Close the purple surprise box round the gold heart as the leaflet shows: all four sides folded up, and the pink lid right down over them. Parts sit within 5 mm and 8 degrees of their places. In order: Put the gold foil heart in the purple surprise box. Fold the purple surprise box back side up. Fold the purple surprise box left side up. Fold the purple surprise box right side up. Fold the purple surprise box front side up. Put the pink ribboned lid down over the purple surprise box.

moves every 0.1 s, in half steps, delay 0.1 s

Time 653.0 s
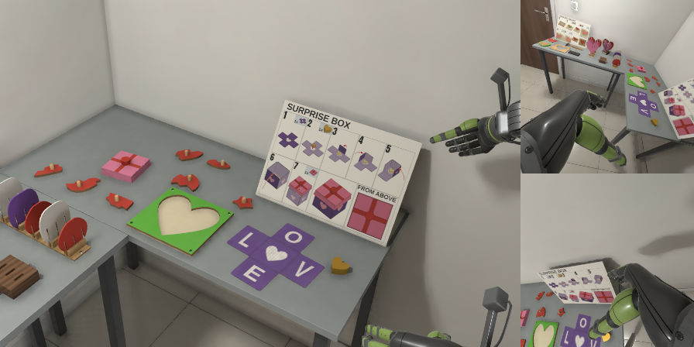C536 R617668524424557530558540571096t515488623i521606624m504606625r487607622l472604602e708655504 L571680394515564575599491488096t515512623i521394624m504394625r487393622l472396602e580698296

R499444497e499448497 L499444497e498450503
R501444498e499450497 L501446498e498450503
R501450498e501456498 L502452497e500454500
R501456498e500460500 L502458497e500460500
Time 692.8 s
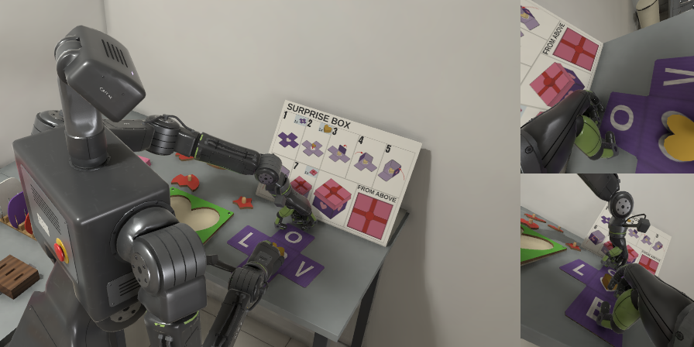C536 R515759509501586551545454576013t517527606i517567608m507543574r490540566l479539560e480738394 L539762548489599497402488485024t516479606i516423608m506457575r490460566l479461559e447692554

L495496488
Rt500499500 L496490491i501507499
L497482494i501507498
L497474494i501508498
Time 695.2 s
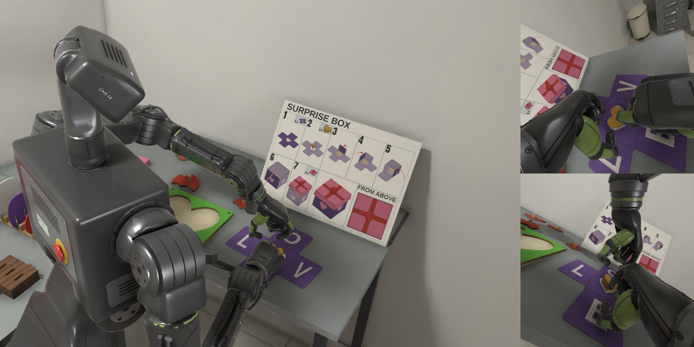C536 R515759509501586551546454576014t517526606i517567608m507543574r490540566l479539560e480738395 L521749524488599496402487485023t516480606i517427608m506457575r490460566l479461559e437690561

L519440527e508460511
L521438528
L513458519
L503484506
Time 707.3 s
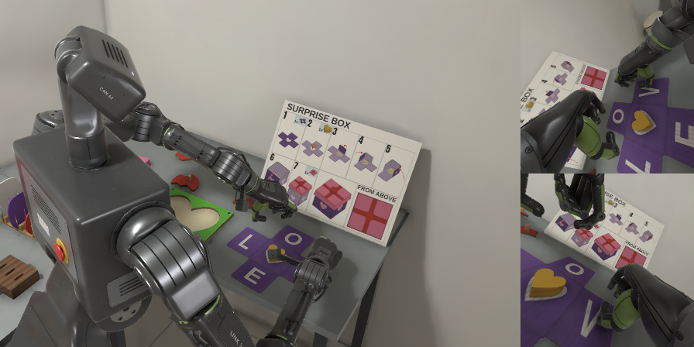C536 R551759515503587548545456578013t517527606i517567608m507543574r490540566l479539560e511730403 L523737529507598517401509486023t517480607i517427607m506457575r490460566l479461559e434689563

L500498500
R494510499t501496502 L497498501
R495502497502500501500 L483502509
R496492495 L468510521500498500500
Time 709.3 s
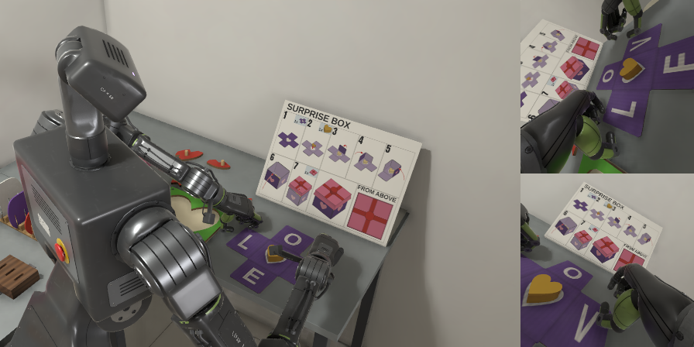C536 R551755514501587549545456578014t517526606i517567608m507543574r490540566l479539560e513729402 L502760544505598517402508484023t517480607i517427607m506457575r490460566l479461559e410696566

R496516500 L499516502501504498500
R496520500 L500520500
R498516499 L505514496
R499512497 L508508491
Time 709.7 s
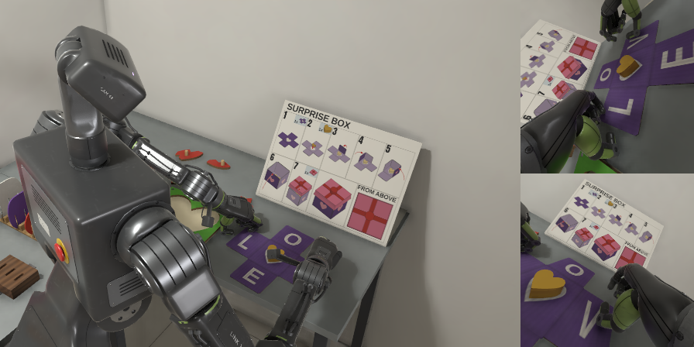C536 R551759514502587549545455577014t517526606i517567608m507543574r490540566l479539560e511730402 L502763544507598517401509486022t516479606i517427607m506457575r490460566l479461559e409697566

R499512497 L513506489
R501512498 L517506486
L514506487
L513504489501500498500t503500501
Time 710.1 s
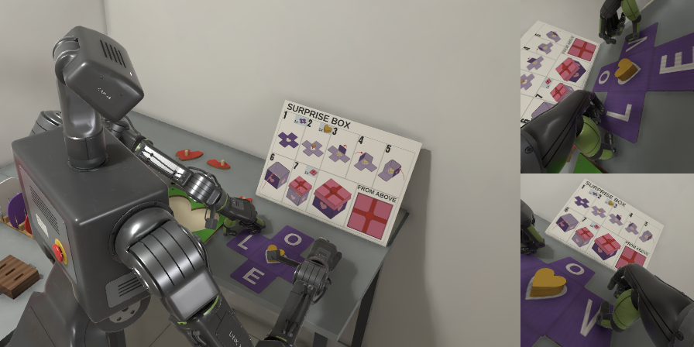C536 R551759514502587549545456577013t517527606i517567608m507543574r490540566l479539560e511730402 L505763542506598517401508486023t514480606i517427607m506457575r490460566l479461559e412698565

L509502491t505500501
L507496492t506499501
L506490494
L507482492t507499500
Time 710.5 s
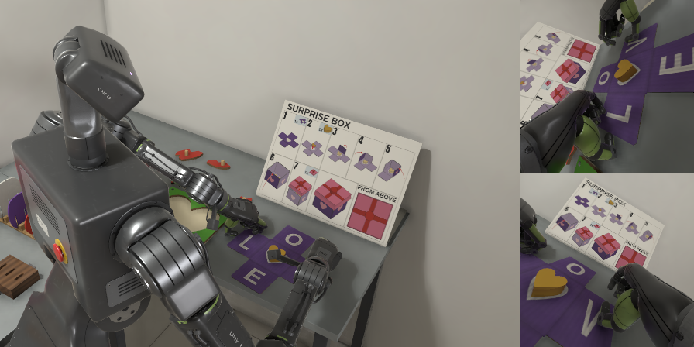C536 R551759514502588548545456578013t516527606i517567608m507543574r490540566l479539560e512730402 L505763542506598517401509486024t514481607i517427607m506457575r490460566l479461559e413698565

L507474492t506498499e508486507
Rt502498501 L510466490t506497499
L515460485t505496498
L523456479t505495498
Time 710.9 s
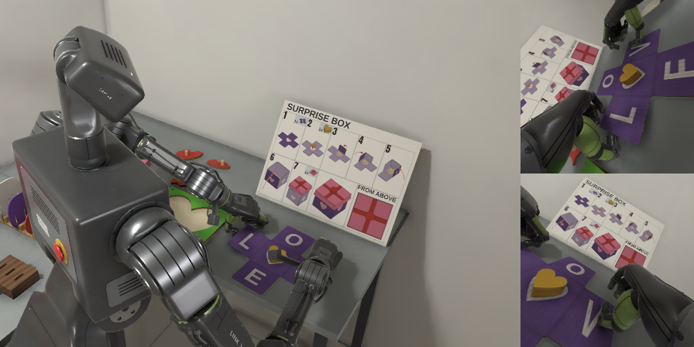C536 R551759514502588548545456578013t516527606i517567608m507543574r490540566l479539560e512730402 L506758541507598517401509486024t518481607i517427607m506457575r490460566l479461559e414696566

Rt502498501 L524458481t499499499
L528460479t496501500
Rt501497501 L530466475
L534472473
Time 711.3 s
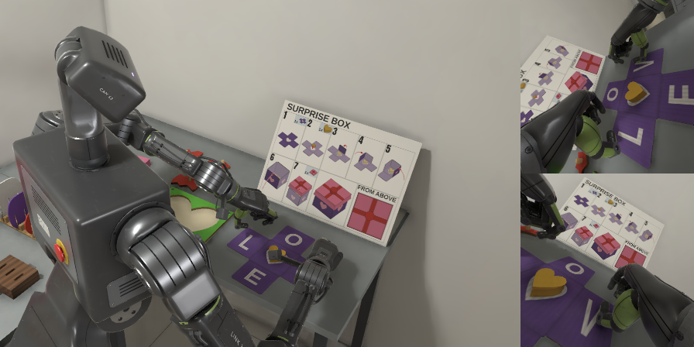C536 R552759514502588548545456578013t518527607i517567608m507543574r490540566l479539560e512730402 L512750536507598517401509486022t518479606i517427607m506457575r490460566l479461559e420694566

L536478472
L540488470e548500483
L540498470e547502481
Rt500497501 L535506469e542508478
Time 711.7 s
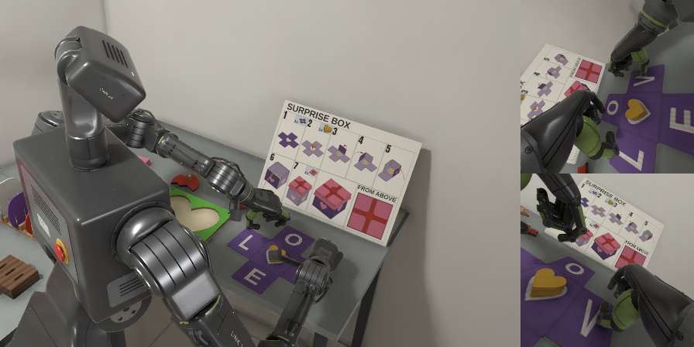C536 R552759514502587548545456578013t518527607i517567608m507543574r490540566l479539560e512730402 L521746530507598517401509486022t517479606i517427607m506457575r490460566l479461559e429694563

L531512474e535512478
L525518480
Rt500496500 L518518485
L510512490
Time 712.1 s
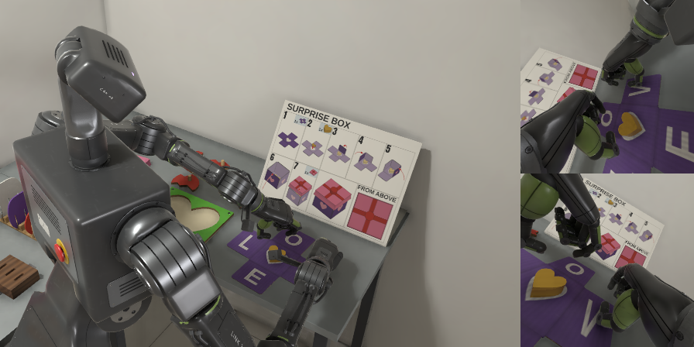C536 R552759514502587548545456578013t518527607i517567608m507543574r490540566l479539560e512730402 L527750525506598517401509486022t517479606i517427607m506457575r490460566l479461559e437696558

L507506492
hold
L497494501
L489474508
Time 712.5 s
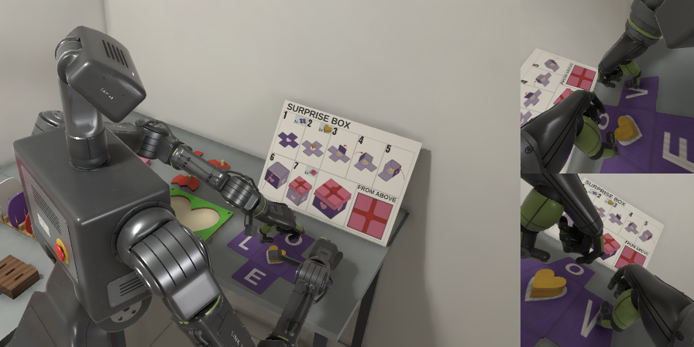C536 R552759514502587549545456578013t517527606i517567608m507543574r490540566l479539560e512730402 L529751524506598517401509486022t517479606i517427607m506457575r490460566l479461559e439697557

Rt500496501 L482450515
L474434522
L471434523e477462528
L481456514e487472520
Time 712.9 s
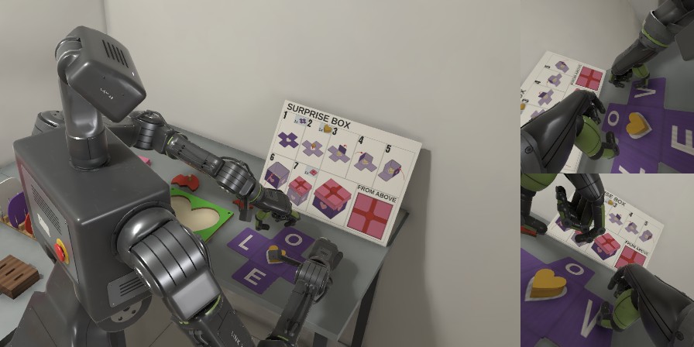C536 R552759514502587549545456578013t517527605i517567608m507543574r490540566l479539560e512730402 L525741527507598517401509486022t517479606i517427607m506457575r490460566l479461559e436693560

Rt500496500
hold
Rt500496500
R495508497 L504500505499500502500
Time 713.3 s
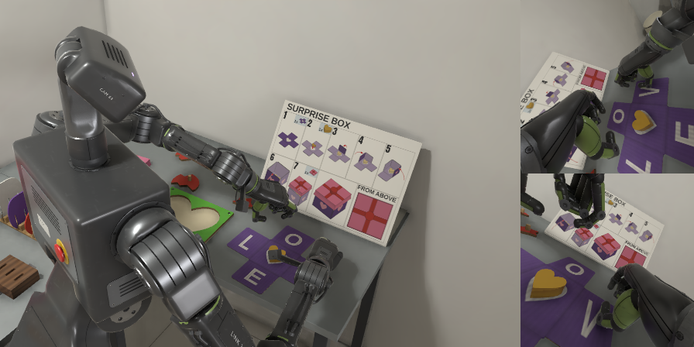C536 R552759514502587549545456578013t517527604i517567608m507543574r490540566l479539560e512730402 L523737528507598517401509486022t517479606i517427607m506457575r490460566l479461559e434690563

R496486495503500502500t500495501 L527506534493500508500
R491464492505498503500 L555514565486498513500
R468462487506498501500t500499501 L564522577482498515500
R436478483t500503500 L561532571482500515500
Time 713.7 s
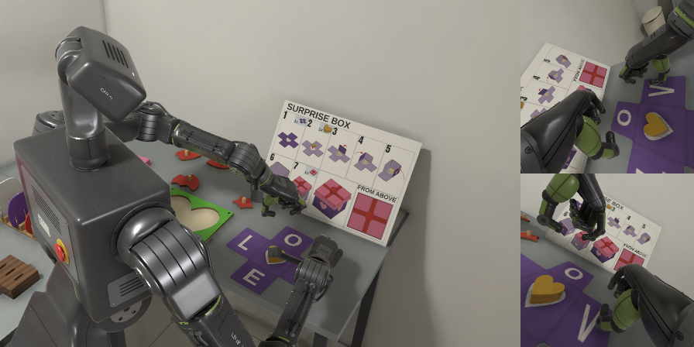C536 R550755513500587550545455577018t517522605i517567608m507543574r490540566l479539560e512730401 L531740537500599510401501485022t517479606i517427607m506457575r490460566l479461559e437688562

R417494481t500504500 L544550552485500515500
R413500483t500503501 L525570533487498511500
R413504483t500501501 L510582515491500509500e529526468
R413504483 L502580505494500506500
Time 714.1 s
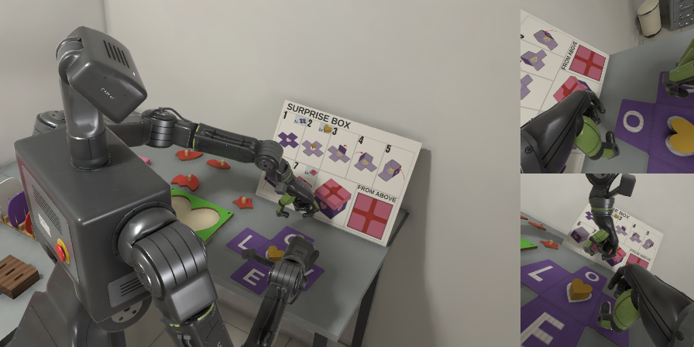C536 R533754509500586551545454577014t517526606i517567608m507543574r490540566l479539560e501734396 L540752547489599499402489485022t517479606i517427607m506457575r490460566l479461559e445689557

R415504484 L498550499496500503500
R424504485 L497520498
R450502490 L498502499500500500500
R479500497
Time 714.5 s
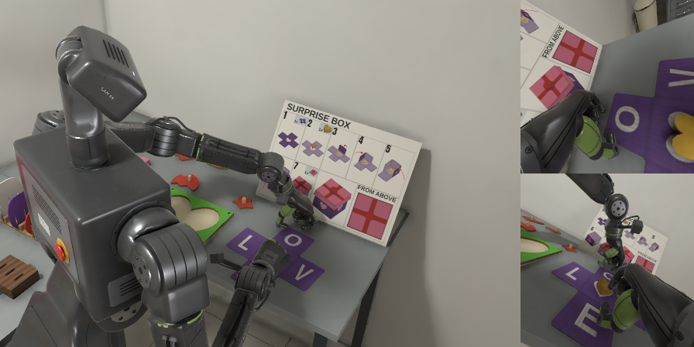C536 R516755506500586551545454577014t517526606i517567608m507543574r490540566l479539560e485737392 L540761547487599496402487486022t517479606i517427607m506457575r490460566l479461559e448693553

R494500499
hold
hold
hold
hold
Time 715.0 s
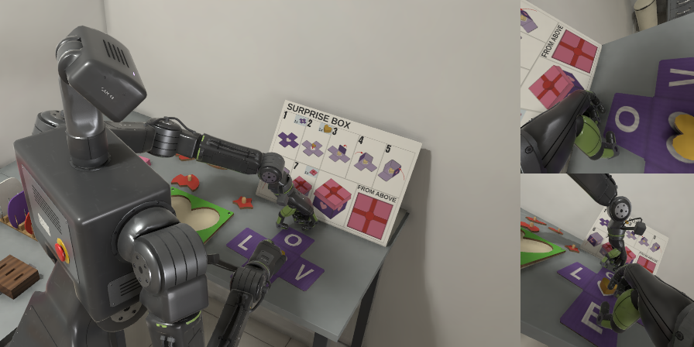C536 R515755506500586551545454577014t517526606i517567608m507543574r490540566l479539560e483737391 L540761547487599496402486486022t517479606i517427607m506457575r490460566l479461559e448693553

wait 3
L496498500
hold
hold
L499498497
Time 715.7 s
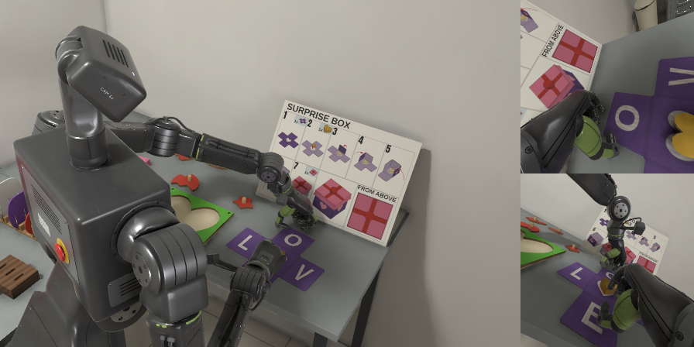C536 R515755506500586551545454577014t517526606i517567608m507543574r490540566l479539560e483737391 L539761547487599496402486486022t517479606i517427607m506457575r490460566l479461559e448693553

L501500498
R497506498502500501500 L502502501
R493514496 L502504501499498497500
R493518496 L499506497
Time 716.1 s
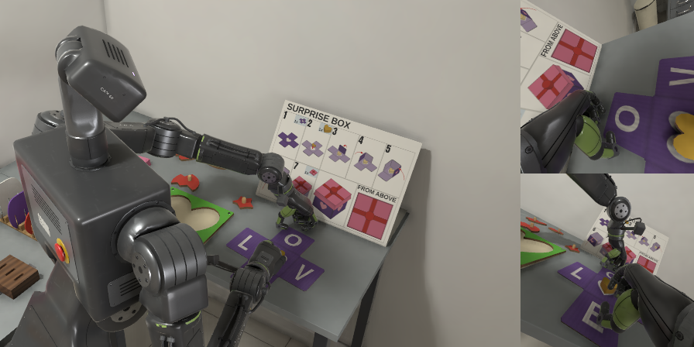C536 R515756506500586551545454577014t517526606i517567608m507543574r490540566l479539560e483737391 L540762548487599496402487486022t517479606i517427607m506457575r490460566l479461559e448694552

R497516498 L496508495
R497512501
R498508499
hold
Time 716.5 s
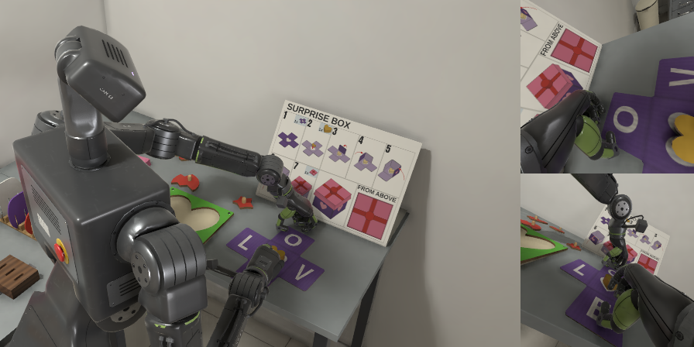C536 R514759506500586552545454576014t517526606i517567608m507543574r490540566l479539560e482737390 L540763547488599496402488485022t517479606i517427607m506457575r490460566l479461559e448695552

hold
Li500500501
hold
L497502498
L492502493
Rt500498501 L487502486i500499501
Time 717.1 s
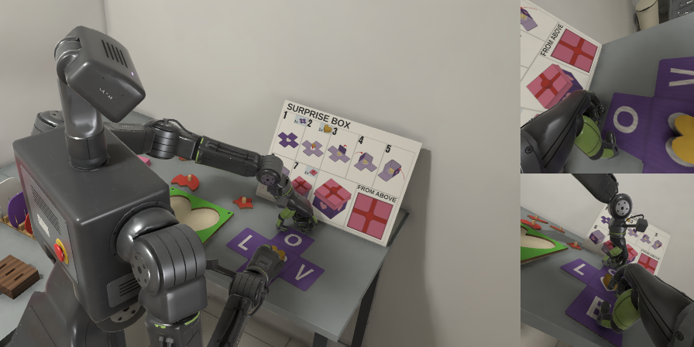C536 R514759505500586551545455577013t517527606i517567608m507543574r490540566l479539560e482737390 L540763547489599496402488485022t517479606i517427607m506457575r490460566l479461559e448695552

R497508501 L485502485
L489504487
L490504485
Li501503500
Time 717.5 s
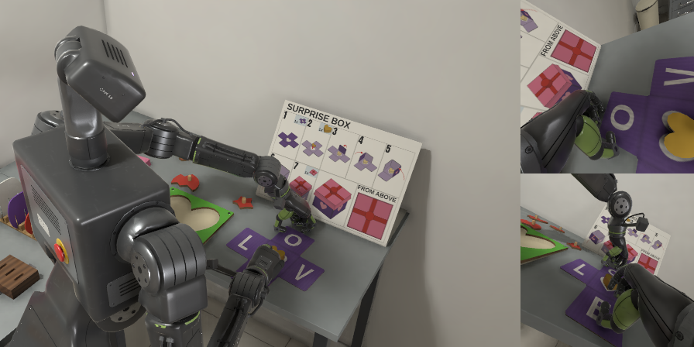C536 R514759506500586551545455577014t517526607i517567608m507543574r490540566l479539560e482737390 L538762546489599496402488484024t517479606i516424608m506457575r490460566l479461559e446695553

L492504489
Li501505500
Rt499500500 Li501506500
Li501507499
Li501508499
hold
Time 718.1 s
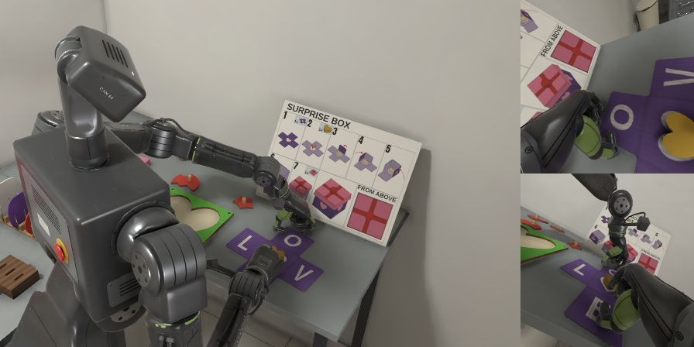C536 R514759506499586551545455577014t518526607i517567608m507543574r490540566l479539560e482737391 L538762545489599496402488484024t517479606i516423609m506457575r490460566l479461559e446695554

R500508500t498500500 Li502509498
Li501508498
hold
hold
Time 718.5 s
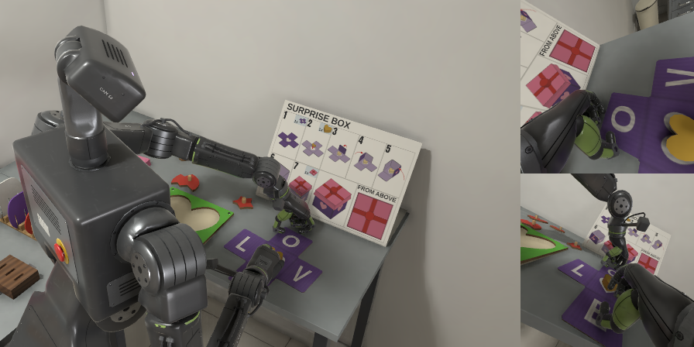C536 R514759506499586551545455577014t518526606i517567608m507543574r490540566l479539560e482737391 L538763545488599496402488484022t517479606i517428608m506457575r490460566l479461559e446695553

Rt498501500
L495500493
L496498491i501504499
L496496491
L496496491
Rt498501500 L495494493
L497492494i501504498
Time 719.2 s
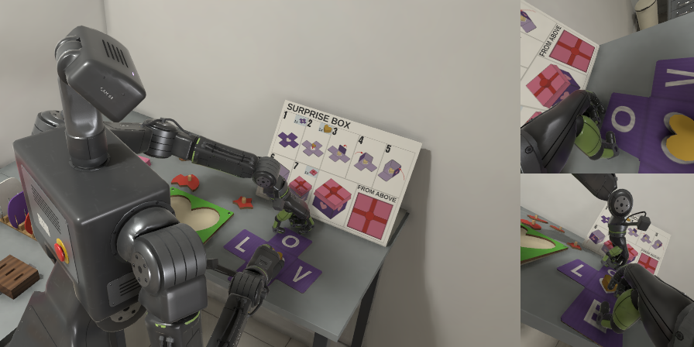C536 R514759506499586551546455577014t517526606i517567608m507543574r490540566l479539560e482737391 L537762544488599496402488484022t517479606i516427608m506457575r490460566l479461559e446695554

L497490494
L497488494
L498486492
Rt498500500 L496484491
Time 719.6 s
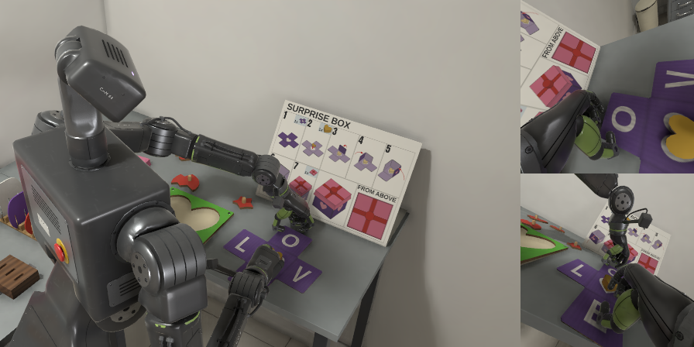C536 R514759506499586551545455577013t517527606i517567608m507543574r490540566l479539560e482737391 L537760544488599496402488484022t517479606i516427608m506457575r490460566l479461559e445694554

hold
L497494494
hold
hold
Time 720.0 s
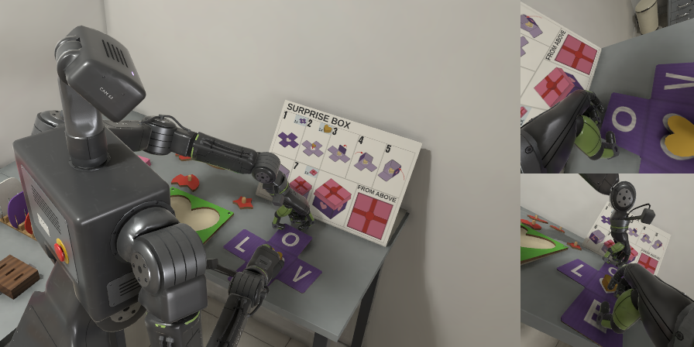C536 R514759506499586551546455577014t517526606i517567608m507543574r490540566l479539560e482737391 L537758544488599496402488484022t517479606i516427608m506457575r490460566l479461559e445693555

Rt497500500 L495490493
L492480489
L490474485
L487472481
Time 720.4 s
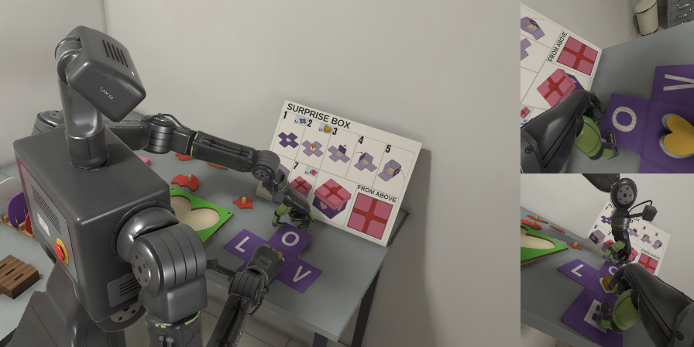C536 R514759506499586551546455577014t517526606i517567608m507543574r490540566l479539560e482737391 L536756543488599496402488484022t517479606i516427608m506457575r490460566l479461559e445693556

L485470478e493484512
L481470473
L476472468499500502500
L474472465
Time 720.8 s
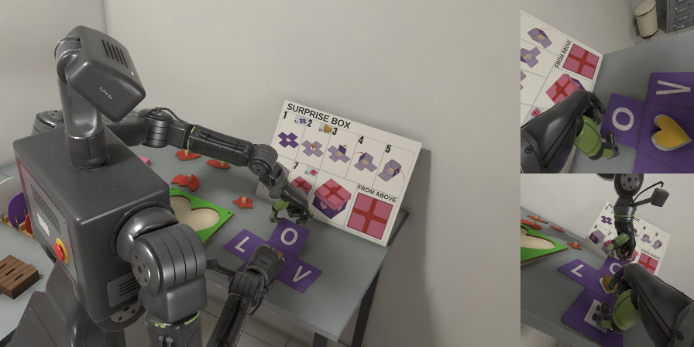C536 R514759506499586551546455577013t517527606i517567608m507543574r490540566l479539560e482737391 L534750540488599496402488485022t517479606i517428607m506457575r490460566l479461559e443690558

Rt498499500 L471478458i500502500
L469484457i500501501
Rt498499500 L468492455i500499501
L468498455
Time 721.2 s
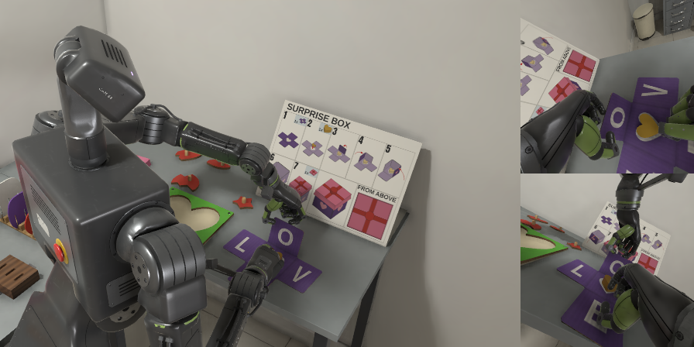C536 R514759506499586551546455577013t517527606i517567608m507543574r490540566l479539560e482737391 L528745532488599496402488484021t517479606i517430606m506457575r490460566l479461559e440689560

L469508457i500498501
L473512462e493508501
L476516468i500499501e494508499
L484516475e495510497
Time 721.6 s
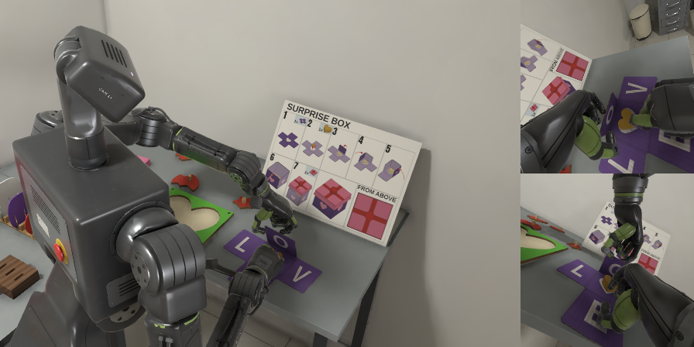C536 R514759506499586551546455577013t517527606i517567608m507543574r490540566l479539560e482737391 L521747522488599496402487484022t517479606i517428608m506457575r490460566l479461559e438692560

L489514482i500499500e497510496
L494508490
Rt499499501
L500496500i499499500
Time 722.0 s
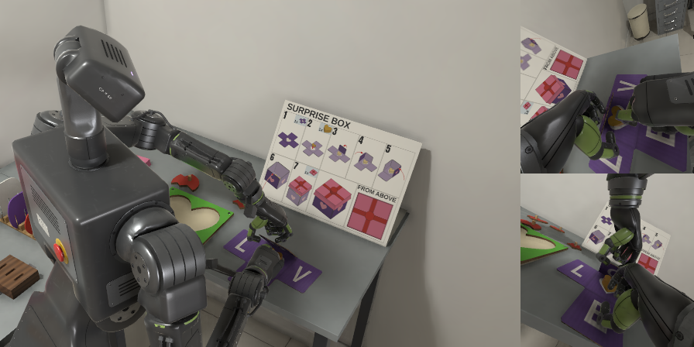C536 R514759506499586551546455577013t517527606i517567608m507543574r490540566l479539560e482737391 L519749520487599496402487484022t517479606i517427608m506457575r490460566l479461559e437693560

L508476511
L515454522
L520438530i500501500
L520438530
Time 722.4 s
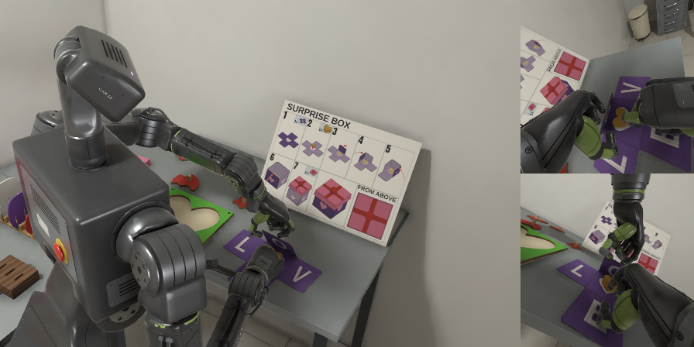C536 R514759506499586551545455577014t517526607i517567608m507543574r490540566l479539560e482737391 L521745522487599496402487485023t517479606i516426608m506457575r490460566l479461559e438690561

L513458519
L503484506
hold
hold
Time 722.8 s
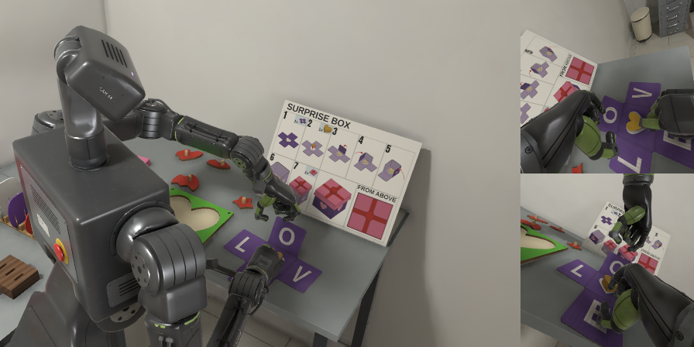C536 R514759506499586551545455577014t517526607i517567608m507543574r490540566l479539560e482737391 L524736526487599496402487485022t517479606i516427608m506457575r490460566l479461559e439686562

hold
hold
L500500500
Rt498498500
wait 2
R497482494 L470504520506500494500
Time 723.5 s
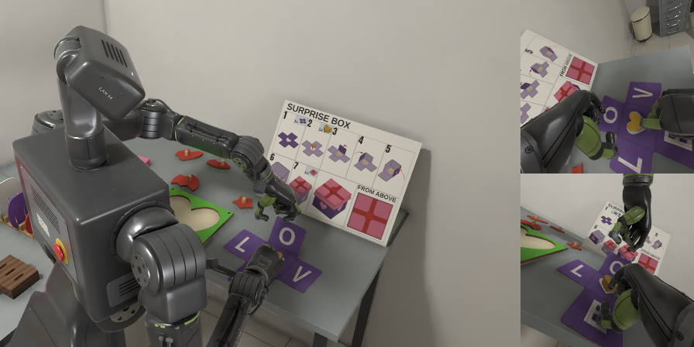C536 R514759506499586551545455577014t517526606i517567608m507543574r490540566l479539560e482737391 L524736526487599496402487485022t517479606i516427608m506457575r490460566l479461559e439686562

R501460489 L440510542511500488500e427500532
R528458500t500500501 L423514551514500487500
R560478511501498498500t501501500 L425516547513500489500
R582496518 L435528542513500489500
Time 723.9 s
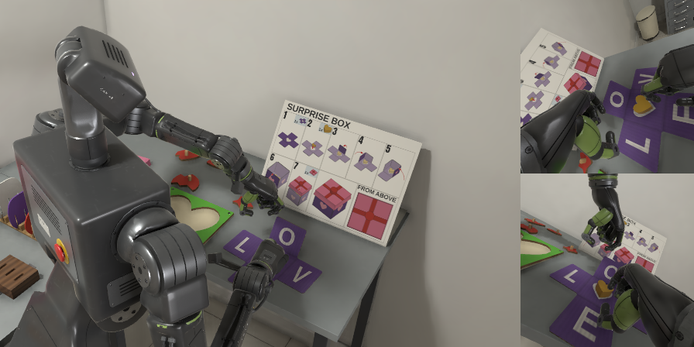C536 R520753506500586551545454577015t516525607i517567608m507543574r490540566l479539560e489736391 L510739536496600505401497484022t517479606i516427608m506457575r490460566l479461559e422687568

R590504519 L445544536513500489500
R588504519t501501500 L462558522512500491500
R586504518 L476566510511500492500
R583506519 L489570503508500493500
